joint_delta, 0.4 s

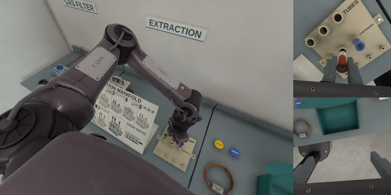R joints 9 142 -11 102 -78 51 99, 352 -487 477, 0 0 -100, 0 -100 0, 110. L joints 91 22 -119 107 -62 -7 -47, 386 71 100, 0 0 -100, -64 -77 0, 19. Torso joints 882. Base. Head 36 52. Camera 116 42 726, 50 36 -79, 59 -81 0

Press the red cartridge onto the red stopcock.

R500500501500500500501500 L600593543546431591459481 B500500500 E500500
